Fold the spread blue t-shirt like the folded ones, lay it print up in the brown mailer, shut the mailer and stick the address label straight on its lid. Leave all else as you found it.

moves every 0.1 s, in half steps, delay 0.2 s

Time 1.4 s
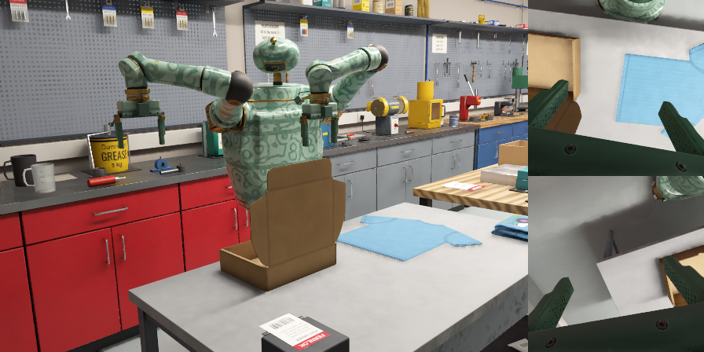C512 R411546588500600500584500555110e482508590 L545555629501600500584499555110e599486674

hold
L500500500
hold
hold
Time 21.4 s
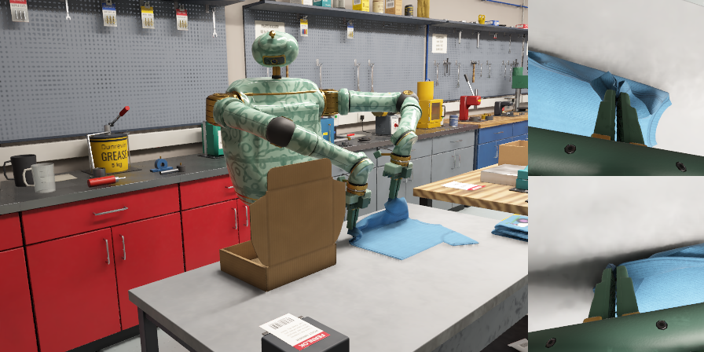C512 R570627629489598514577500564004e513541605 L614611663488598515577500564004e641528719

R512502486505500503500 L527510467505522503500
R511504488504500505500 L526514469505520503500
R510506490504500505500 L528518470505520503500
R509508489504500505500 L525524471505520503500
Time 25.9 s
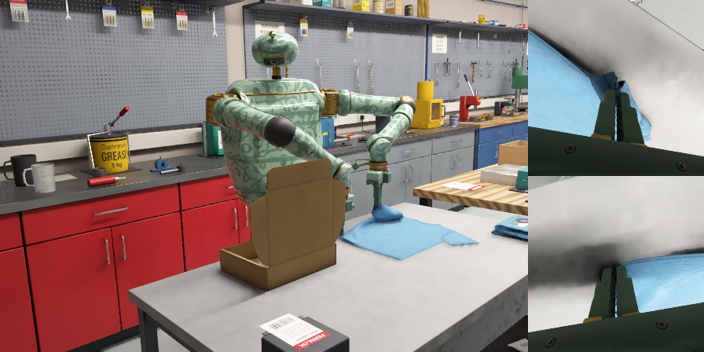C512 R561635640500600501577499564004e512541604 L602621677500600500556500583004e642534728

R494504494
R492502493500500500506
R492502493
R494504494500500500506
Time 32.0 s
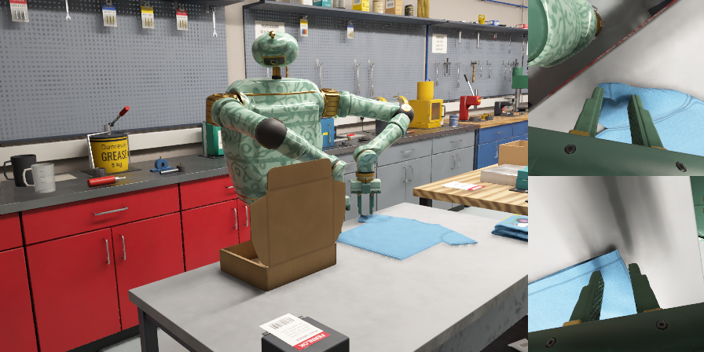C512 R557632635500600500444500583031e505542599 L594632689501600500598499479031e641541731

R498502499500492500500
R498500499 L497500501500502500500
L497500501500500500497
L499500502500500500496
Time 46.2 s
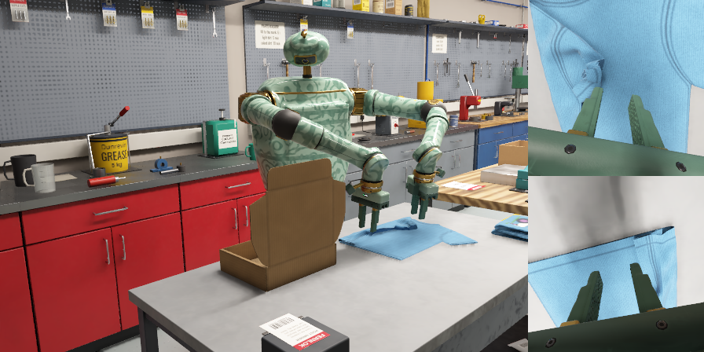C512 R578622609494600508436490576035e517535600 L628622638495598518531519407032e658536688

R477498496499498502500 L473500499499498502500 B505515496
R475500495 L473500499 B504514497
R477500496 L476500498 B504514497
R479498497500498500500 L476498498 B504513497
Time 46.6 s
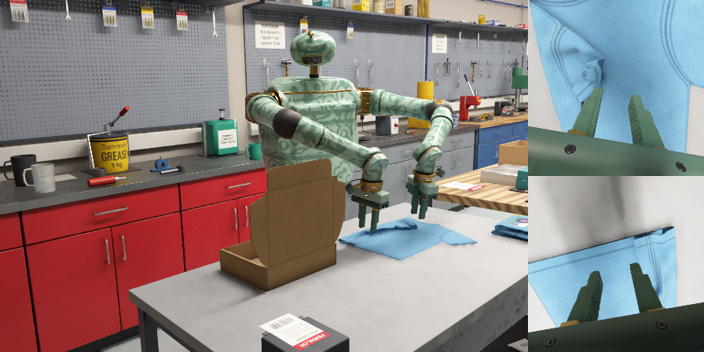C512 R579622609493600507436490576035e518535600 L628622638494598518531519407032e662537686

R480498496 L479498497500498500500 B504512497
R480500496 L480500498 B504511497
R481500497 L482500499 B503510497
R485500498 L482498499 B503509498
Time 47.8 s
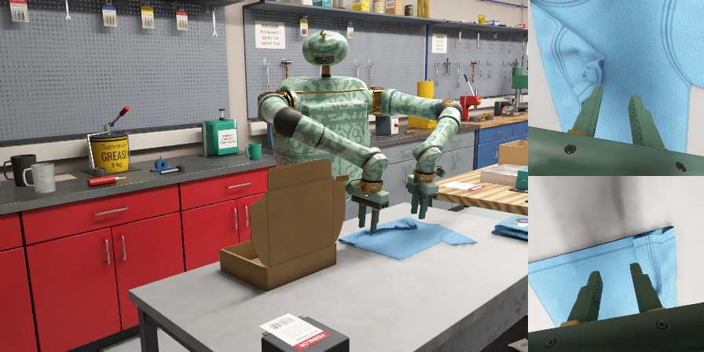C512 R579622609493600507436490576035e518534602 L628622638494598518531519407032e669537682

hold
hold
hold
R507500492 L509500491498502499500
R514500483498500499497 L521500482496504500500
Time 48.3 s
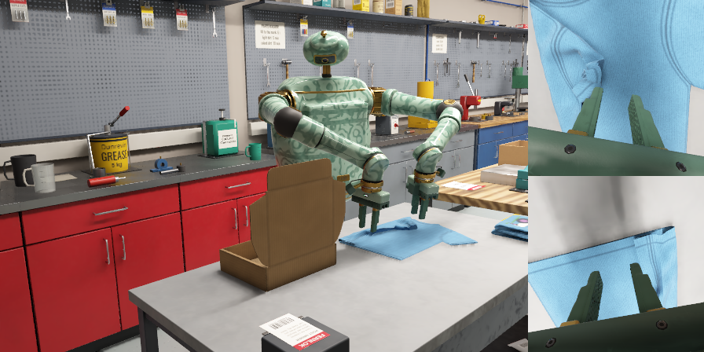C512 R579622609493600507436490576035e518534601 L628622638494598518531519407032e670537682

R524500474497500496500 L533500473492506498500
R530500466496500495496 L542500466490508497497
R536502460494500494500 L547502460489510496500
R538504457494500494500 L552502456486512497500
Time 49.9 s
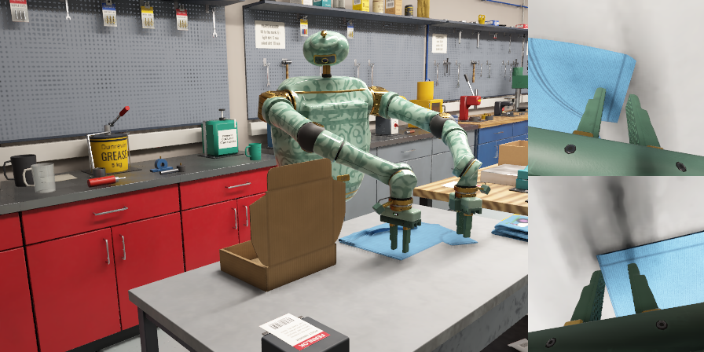C512 R598632585500600500436500577029e536547609 L657632612500600500516500401026e663549679

hold
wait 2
R499498502 L499498502
hold
hold
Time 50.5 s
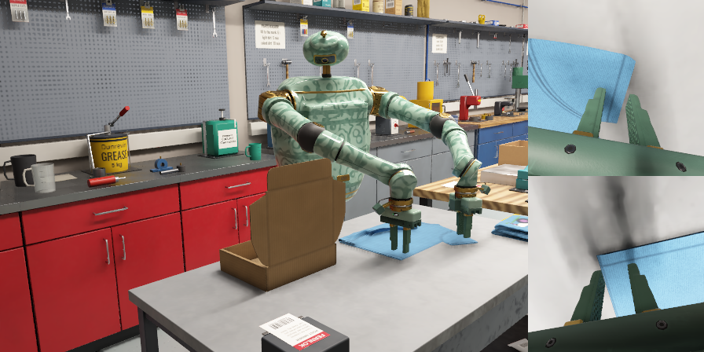C512 R598632585500600500436500577029e536547609 L657632612500600499516499401026e663549679

R500504500 L499502502
R498510499 L497508505
R497512501 L498512508
R500510500 L499512506
R500506500
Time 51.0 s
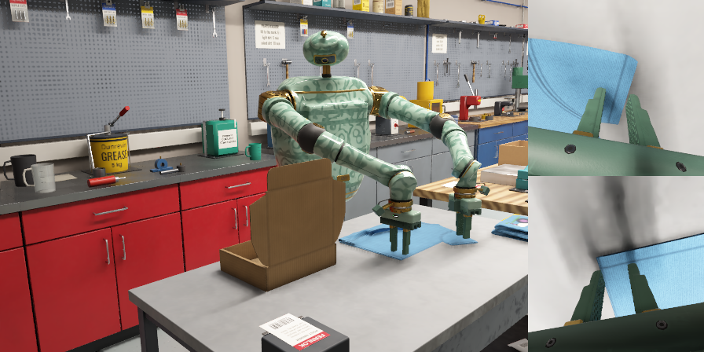C512 R597634585500600500436500577029e537548609 L657634613500600499516499401026e663549680

L499502502
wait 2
R499500502 L499500502
R500504500 L499502502
R500506500 L499504502
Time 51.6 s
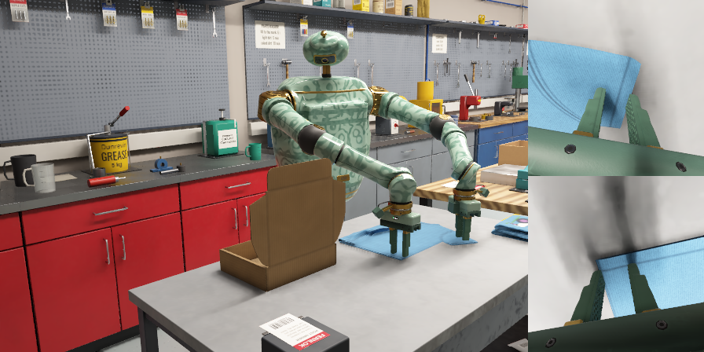C512 R597635585500600500436500577029e537549609 L657635614500600499516499401026e663550680

R501504503 L500506500
R499504502 L500506500
R500506500 L499504502
R500506500500500500497 L499504502
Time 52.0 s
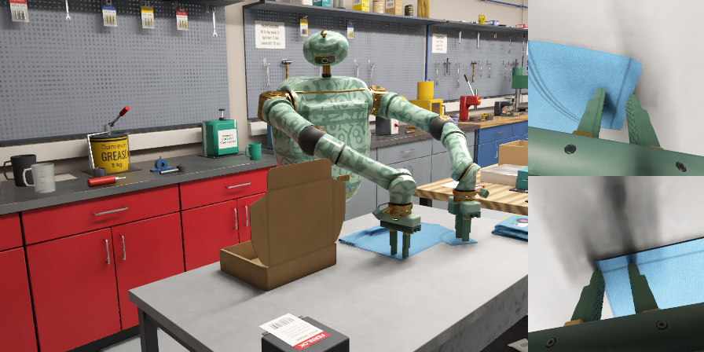C512 R597636585500600500436500577029e537549610 L657636614500600499516499401026e662551680

R500504500 L500504500
R499504502500500500490 L498506499
L500506500
R500506500500500500510 L500506500
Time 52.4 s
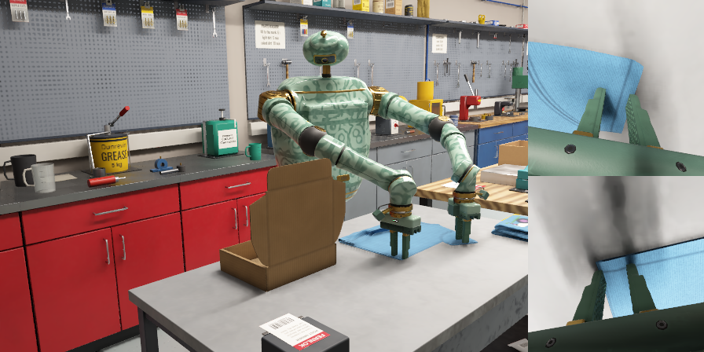C512 R598637585500600500436500577026e538550610 L657637614500600499516499401026e662551680

L500506500
R497504501
hold
hold
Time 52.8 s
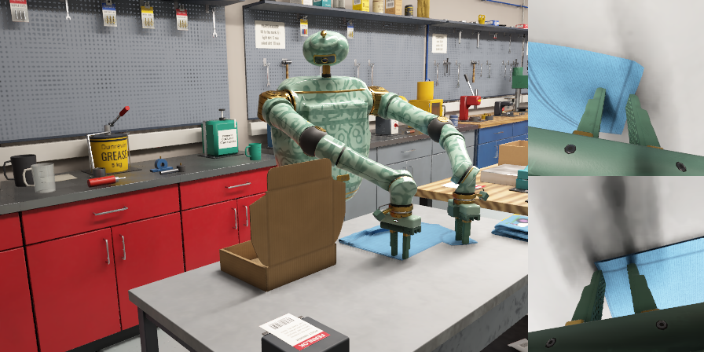C512 R598637585499600500436500577028e538550611 L657638614500600499516499401026e661552679

hold
R499504502500500500496 L501506503500500500497
hold
R496506503500500500496 L500504504502500501496
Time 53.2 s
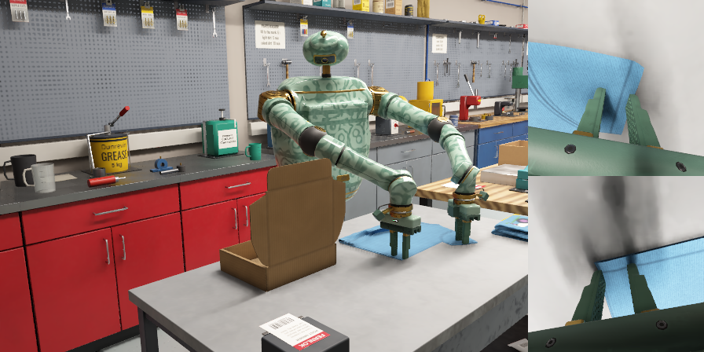C512 R597637585499600500436500577024e538550610 L657638614500600499516499401024e661552679

R495506504 L499504506
R495504504500500500496 L499506506501500498496
R495504504 L501506507
R496506503500500500496 L501506507500500500496
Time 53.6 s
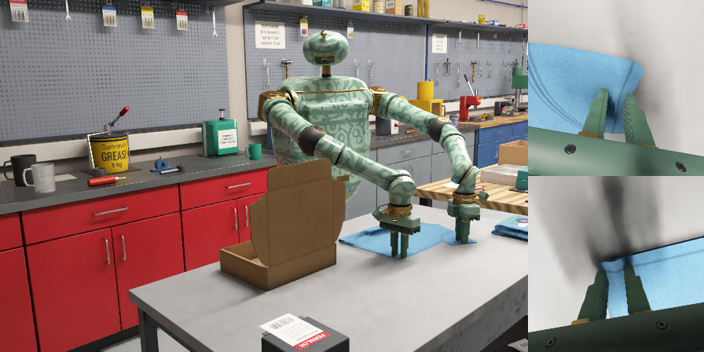C512 R597637586500600500436500577016e537550610 L656638614500600500516500401016e662552680

R495506504
R495504504500500500497 L499506506502500501497
R495504504
R496506503500500500497 L499506506500500500497
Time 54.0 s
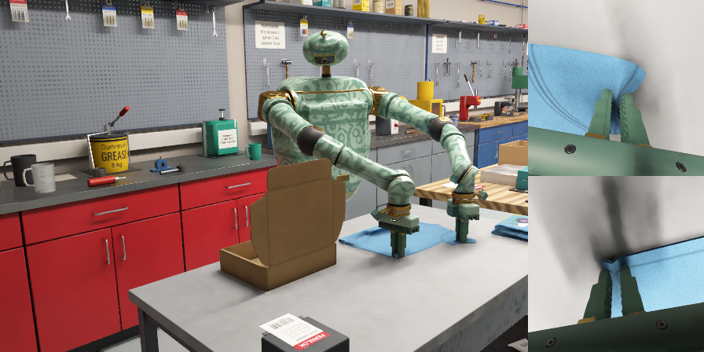C512 R596637586500600500436500577008e536550609 L656638615500600500516500401008e663552680

R495506504 L500506509
R495506504
R495506504 L499506506
L499504506
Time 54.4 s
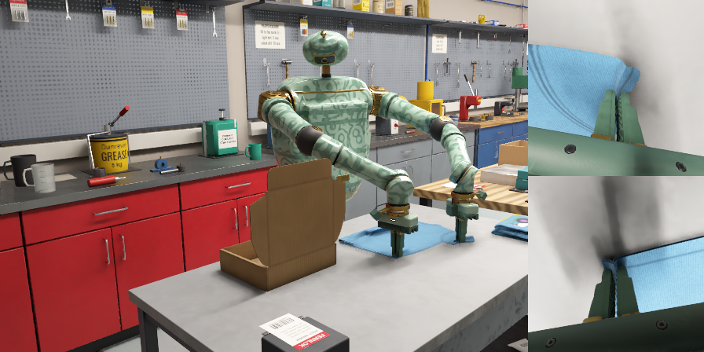C512 R596637587500600500436500577004e535550609 L656638616500600499516499401004e664552681

R496506503500500500490 L499506506502500501490
hold
hold
hold
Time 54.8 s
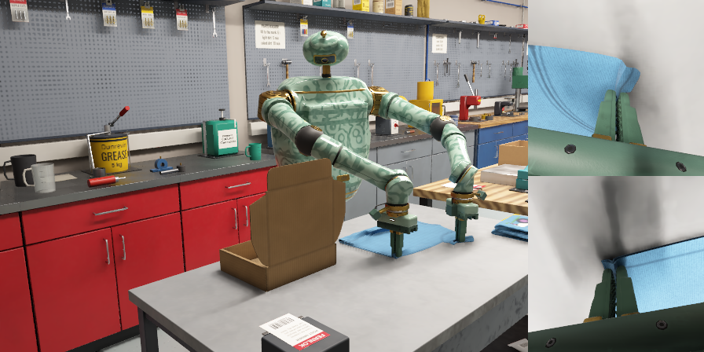C512 R596637587500600499436501577004e535549609 L656638616500600499516499401004e664552682

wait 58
R497504501
hold
hold
R498504499502500501510
R500504496502500501512
R503504495
R503504495499500502506
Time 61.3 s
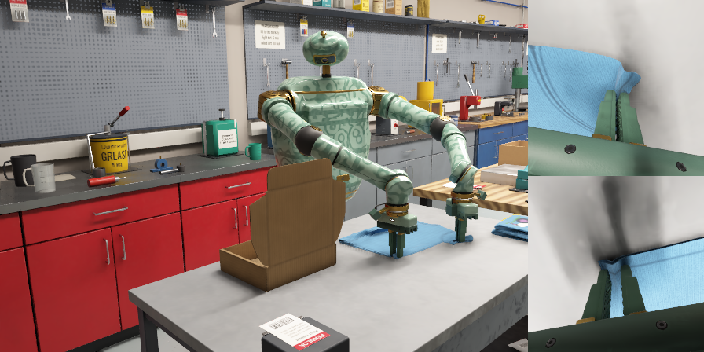C512 R596637587500600500436500577016e535550609 L656638616500600499516499401004e664552682

R505504496
R506504494500500500506
R506504494
R505500496
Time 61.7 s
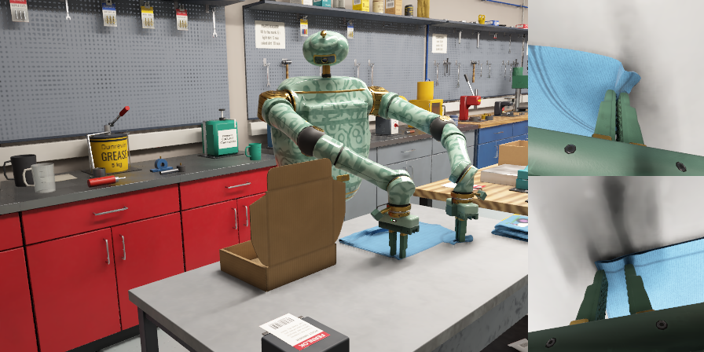C512 R597637586499600500436499577028e537550610 L656638616500600499516499401004e664552682

R502488501
R502472508500500500497
R504460525
R507458545
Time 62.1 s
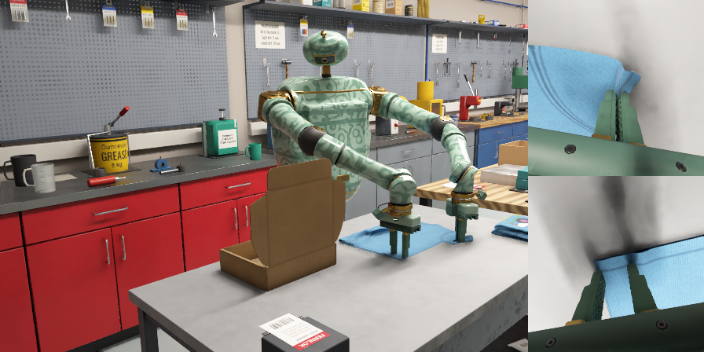C512 R597635586500600500436499577028e537550610 L656638616500600499516500401004e664552682

R512466561
R517474576502500501496
R518480583
R517482585500500500496e520476502
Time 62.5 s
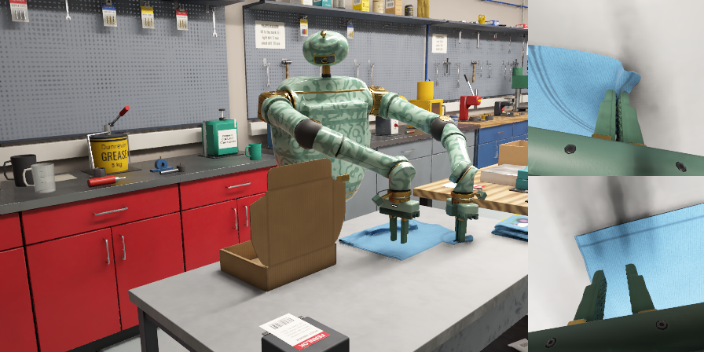C512 R600627596500600500436500577021e535544607 L656638616500600499516499401004e664552682

R517486585
R518488583502500501497
R518492583
R518494583502500501496
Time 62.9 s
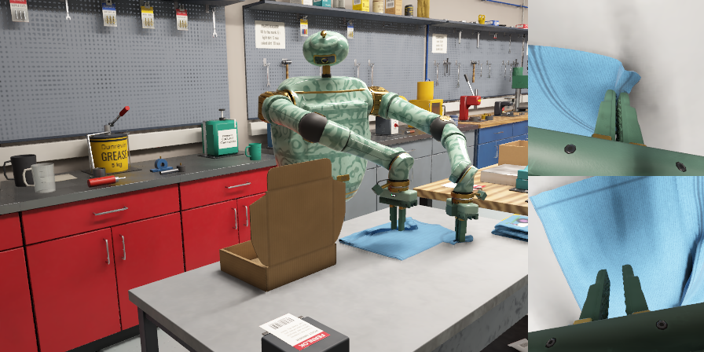C512 R604623616500600500436500577014e539539608 L656638616500600499516499401004e664552682

R519498586
R520502584
R520506584
R521510582500500500490
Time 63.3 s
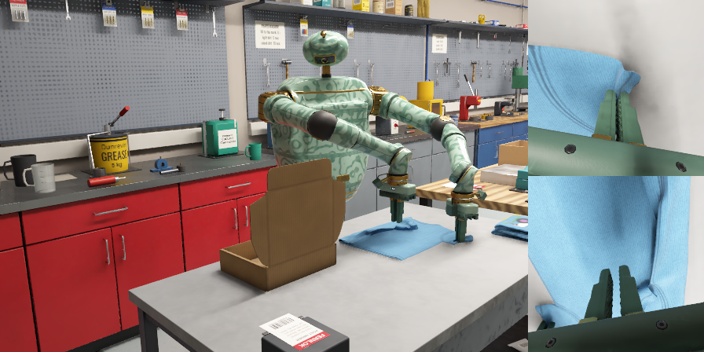C512 R609623633500600500436500577010e547538612 L656638616500600499516499401004e664552682

R519512577
R517514569
R513516555
R510514540
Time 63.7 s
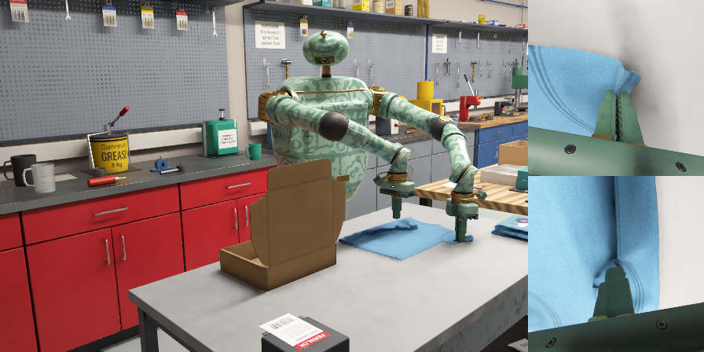C512 R613625648500600500436500577000e554540617 L656638616500600499516499401004e664552682

R506508522
hold
hold
hold
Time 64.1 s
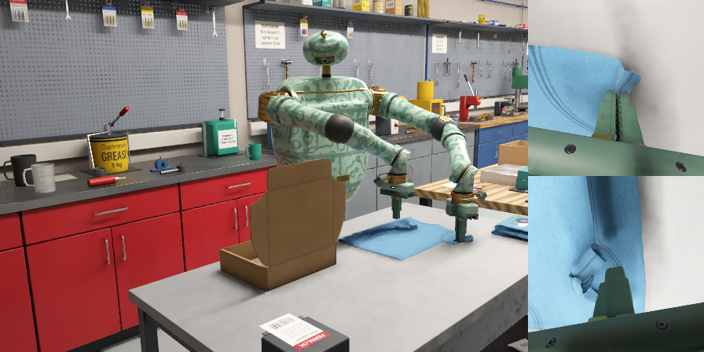C512 R615628655500600500436500577000e559542621 L656638616500600499516499401004e664552682

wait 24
R503502502500504500500
R505504503500510500500
R509506505498516499500
R513508505498520499500
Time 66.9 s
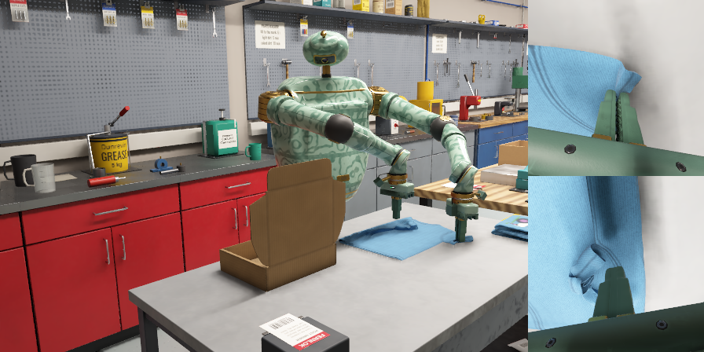C512 R615628655500600500437500578000e559542622 L656638616500600499516499401004e664552682

R513510505498524499500
R512510507498526499500
R511508504497526498500
R508508502498526499500
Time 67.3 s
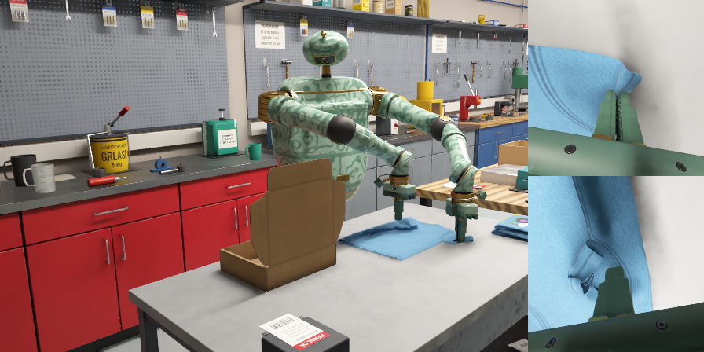C512 R618630656500600499451501587000e562544624 L656638616500600499516499401004e664552682

R504514500498518499500
R504518500498510499500
R504516500
R503512499
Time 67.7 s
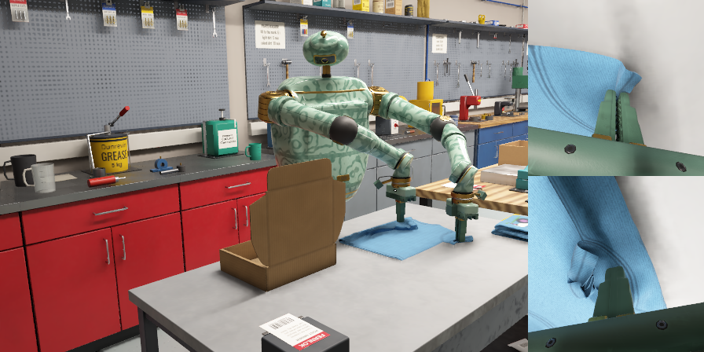C512 R619633657501600497465503594000e563545627 L656638616500600499516499401004e664552682

R500506500
hold
R500500500
hold
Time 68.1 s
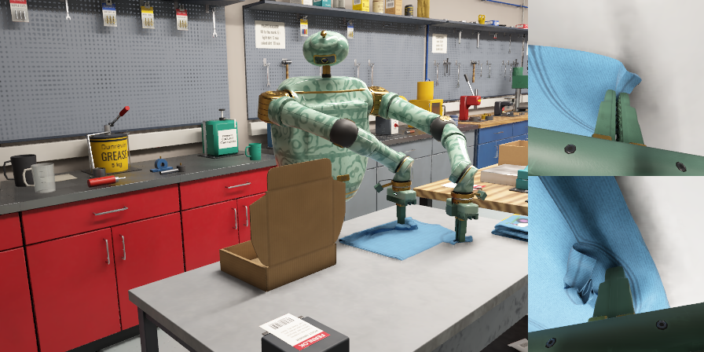C512 R620635657501600497466503594000e564546627 L656638616500600499516499401004e664552682

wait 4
R500500500
R500502500
hold
R500502500
hold
R500502500
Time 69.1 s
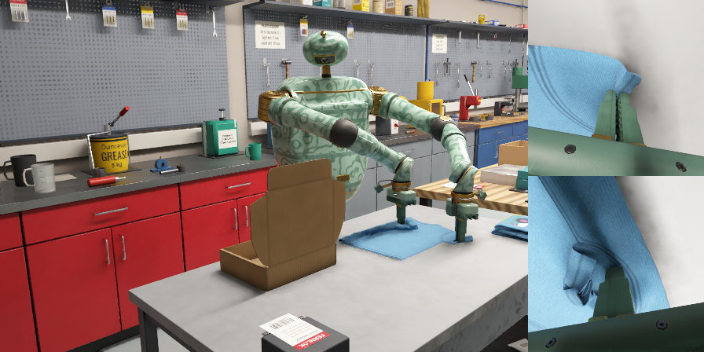C512 R620635657501600497466503594000e563547627 L656638616500600499516499401004e664552682

R500502500
R500502500
R500502500
R500502500
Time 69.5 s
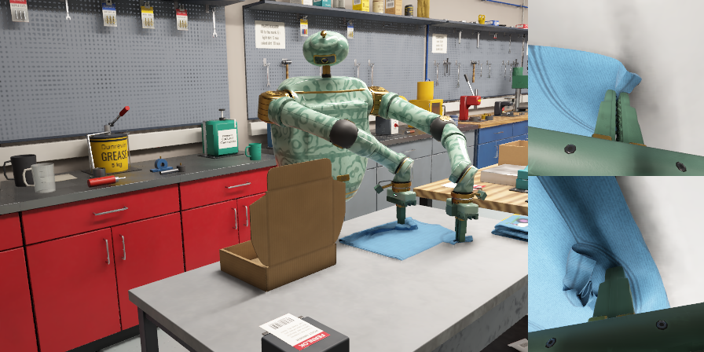C512 R620636656501600497466503594000e563547627 L656638616500600499516499401004e664552682

R500502500
R500502500
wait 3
R500500500500500500510
R501500498500500500509
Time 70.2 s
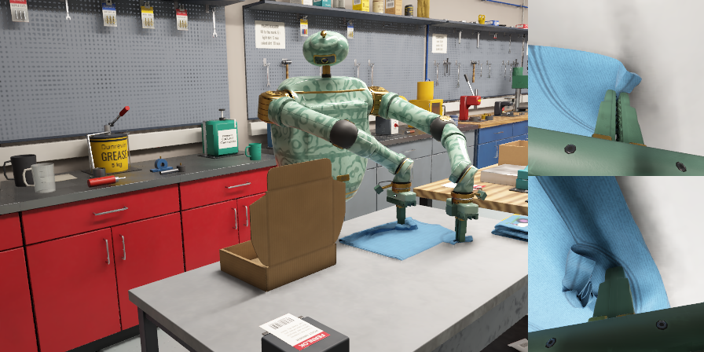C512 R620636657501600497466503594000e563547627 L656638616500600499516499401004e664552682

R503502495500500500511
R502502492
R503500490500500500516
R503500490
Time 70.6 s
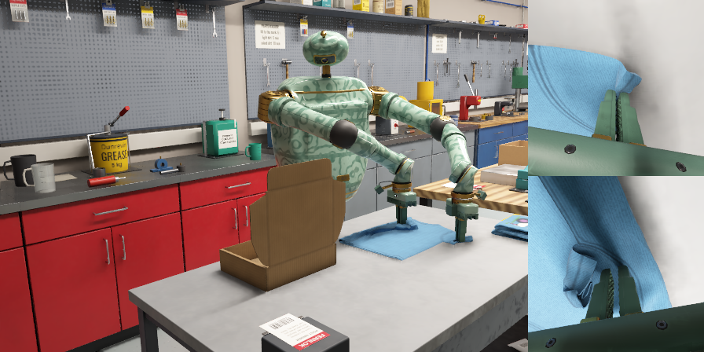C512 R620636656501600497466503594016e563547627 L656638616500600499516499401004e664552682

R505500491500500500508
R505500491
R503502490500500500508
R503502490
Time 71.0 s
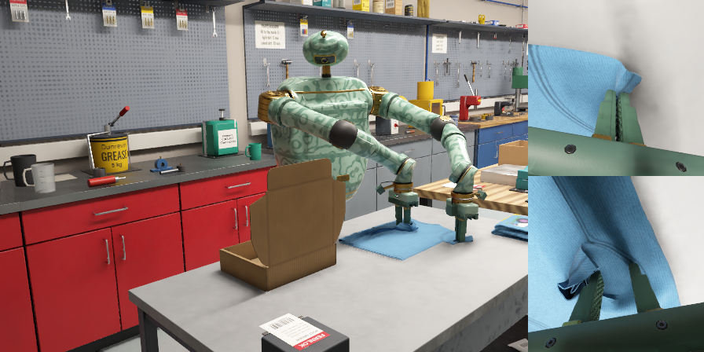C512 R621636654501600497466503594032e563548627 L656638616500600499516499401004e664552682

R502500492500500500508
R503500490
R503500490500500500508
R505500491
